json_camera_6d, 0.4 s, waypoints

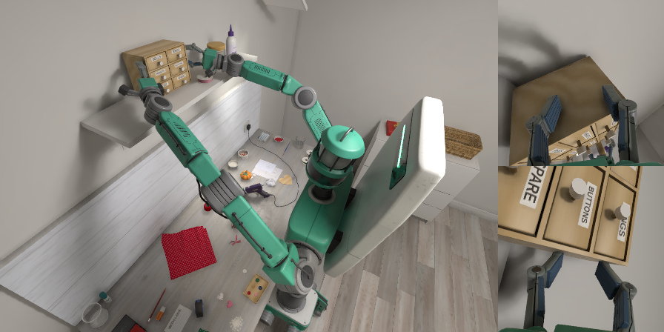R -274 -476 1041, -98 -16 -15, 22 -62 -75, 53. L -395 -337 890, -48 -74 48, 23 -63 -74, 59. Base. Camera 1386, 3 -72 -70
{"right": {"position": [-0.274, -0.476, 1.041], "rotation": [-0.024, 0.769, -0.639, 0.219, -0.620, -0.754], "gripper": 0.053}, "left": {"position": [-0.395, -0.337, 0.890], "rotation": [-0.848, 0.241, -0.472, 0.233, -0.631, -0.740], "gripper": 0.059}, "base": [0.000, 0.000, 0.000]}

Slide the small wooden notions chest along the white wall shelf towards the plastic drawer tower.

{"right": {"position": [-0.283, -0.448, 1.013], "rotation": [0.011, 0.775, -0.632, 0.222, -0.618, -0.754], "gripper": 0.051}, "left": {"position": [-0.386, -0.328, 0.881], "rotation": [-0.864, 0.230, -0.448, 0.226, -0.619, -0.753], "gripper": 0.058}, "base": [0.000, 0.000, 0.000]}
